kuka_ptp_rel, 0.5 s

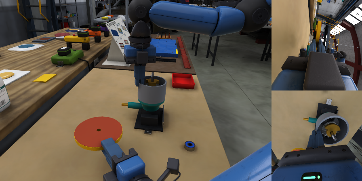R joints -21 25 73 0 -97 -102, 550 -30 156, 0 0 -100, -83 -55 0, 4. L joints 29 9 39 107 -72 -45, 523 230 95, 80 -59 0, 0 0 100, 10. Torso joints 845. Base. Camera 336 523 416, 34 -83 -44, -92 -38 1

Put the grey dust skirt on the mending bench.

R: PTP_REL {A1 -0.08, A2 0.18, A3 3.14, A4 -0.02, A5 -3.32, A6 0.09}
R: GRIP(0.0)
L: PTP_REL {A1 0.05, A2 0.07, A3 -0.17, A4 0.00, A5 -0.07, A6 -0.08}
L: GRIP(0.0)
